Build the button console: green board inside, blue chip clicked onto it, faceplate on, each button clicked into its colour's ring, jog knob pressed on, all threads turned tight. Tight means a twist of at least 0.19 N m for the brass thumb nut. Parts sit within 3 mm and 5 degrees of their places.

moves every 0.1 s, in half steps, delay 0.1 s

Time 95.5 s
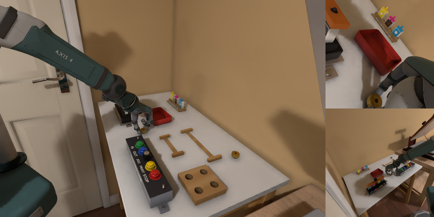C526 R482593405500600500572500570011t515529624i516566625m506543574e411491331

Rt501510497i501490497m500500497
R500494500t501515496i502486496
R500464500m500500497
R499430498i502487496m500500497
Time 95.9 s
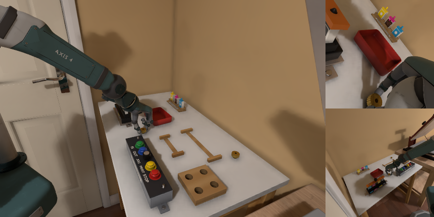C526 R482592405500600500572500570009t516530624i516565625m506544572e411491331

R497414486500502500500m500500497
R497418470500504500500m500500497
R497442445500508500500m500500497
R496464425500512500500
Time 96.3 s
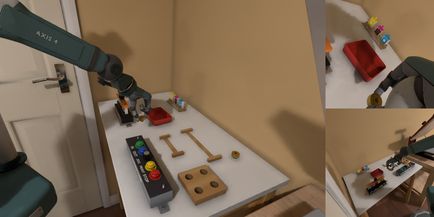C526 R481576401500600500573500568009t516530624i516565625m506544568e405488325

R496482420500512500500m500500497
R497490427498512501500
R497494440498510501500m500500497
R499494453498508501500
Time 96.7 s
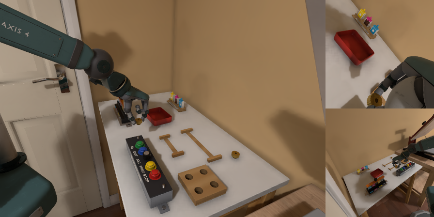C526 R480572386500600500579500562009t516530624i516564625m506544565e397485316

R500496470
R501500488500502500500m500501499
hold
R502500499
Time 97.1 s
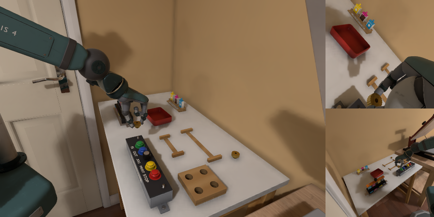C526 R480572381500600500581500559009t516530624i516564625m506544563e394484313

hold
hold
R500506500
R499512498
R499522498
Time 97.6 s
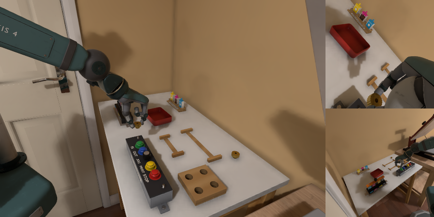C526 R480573381500600500581500559009t516530624i516564625m506545563e394484313

R499528498
R500530500
R500526500
R500520500
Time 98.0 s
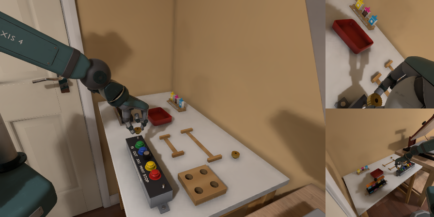C526 R480578381500600500581500559009t516530624i516564625m506545563e396485314

R500518500
R499514498
R499510498
R500504500
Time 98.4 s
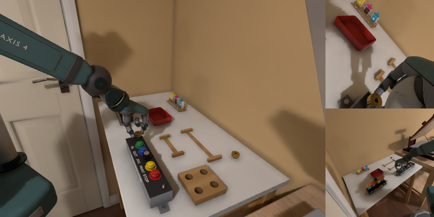C526 R480582381500600500581500559009t516530624i516564625m506545563e397485315

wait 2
Rt501510497i501490497
Rt500503499i500497499
Rt500499500i500501500
R496500497t500497500i500503500
R485500490t500497500i500503500
R477500478
